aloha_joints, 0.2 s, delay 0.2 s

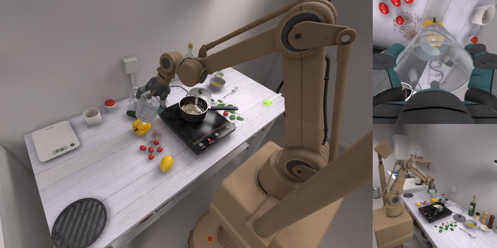R joints -13 29 129 10 69 12, 620 179 243, 31 24 -92, 95 -5 30, 109, tips 0 -65 120, 56 32 120, -56 32 120. Torso joints 198. Camera 56 505 755, 49 -49 -72, -63 -77 9
[-0.235, 0.500, 2.244, 0.177, 1.209, 0.217, 0.82, 0.000, -0.065, 0.120, 0.056, 0.032, 0.120, -0.056, 0.032, 0.120, 0.198]

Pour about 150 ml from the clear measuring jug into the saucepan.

[-0.055, 0.464, 2.337, 0.427, 1.146, -0.156, 0.71, 0.000, -0.045, 0.120, 0.026, 0.017, 0.117, -0.026, 0.016, 0.117, 0.198]
